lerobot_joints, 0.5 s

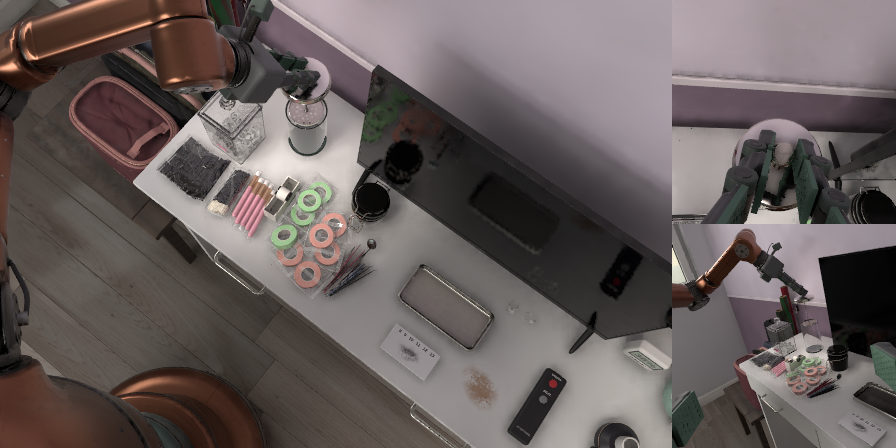R joints 41 36 -12 83 -58 88 -69, 539 -87 339, -22 96 -15, 97 22 2, 138. L joints -16 71 43 115 -122 86 36, 457 621 266, 54 34 -77, 53 -85 0, 19. Torso joints 372. Camera 418 124 1101, 7 27 -96, 99 -13 3
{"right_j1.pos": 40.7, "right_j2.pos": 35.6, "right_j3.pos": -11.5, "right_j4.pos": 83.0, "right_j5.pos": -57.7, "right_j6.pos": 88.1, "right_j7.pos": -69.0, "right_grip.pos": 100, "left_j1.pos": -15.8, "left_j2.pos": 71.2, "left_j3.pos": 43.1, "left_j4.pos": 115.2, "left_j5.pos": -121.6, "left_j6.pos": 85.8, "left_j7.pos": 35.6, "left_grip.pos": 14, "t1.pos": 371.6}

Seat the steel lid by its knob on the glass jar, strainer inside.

{"right_j1.pos": 40.7, "right_j2.pos": 35.6, "right_j3.pos": -11.5, "right_j4.pos": 83.0, "right_j5.pos": -57.7, "right_j6.pos": 88.1, "right_j7.pos": -69.0, "right_grip.pos": 100, "left_j1.pos": -17.9, "left_j2.pos": 64.5, "left_j3.pos": 35.1, "left_j4.pos": 115.6, "left_j5.pos": -129.6, "left_j6.pos": 77.4, "left_j7.pos": 35.6, "left_grip.pos": 0, "t1.pos": 371.6}
